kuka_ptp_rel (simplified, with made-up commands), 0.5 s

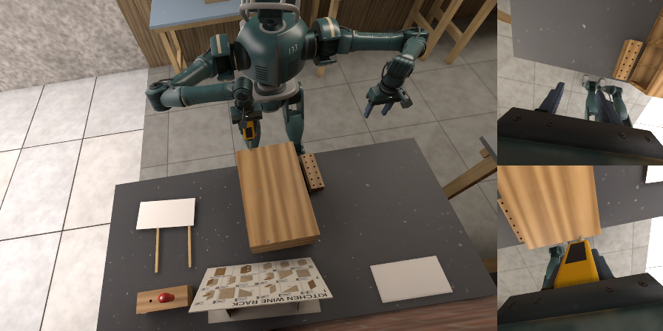R joints 104 47 -84 125 -74 98 77, 345 -153 296, 2 0 -100, 3 -100 1, 42. L joints 100 73 -79 115 -78 106 45, 376 332 314, 1 -2 -100, 1 -100 2, 58. Torso joints 428. Base. Camera 955 -166 1105, -49 -1 -87, 13 99 -8

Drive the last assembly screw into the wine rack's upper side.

R: PTP_REL {A1 1.02, A2 -0.51, A3 1.19, A4 -0.62, A5 1.64, A6 1.46, A7 -2.69}
R: GRIP(32.2)
L: PTP_REL {A1 0.06, A2 0.27, A3 0.08, A4 0.29, A5 0.08, A6 0.00, A7 0.03}
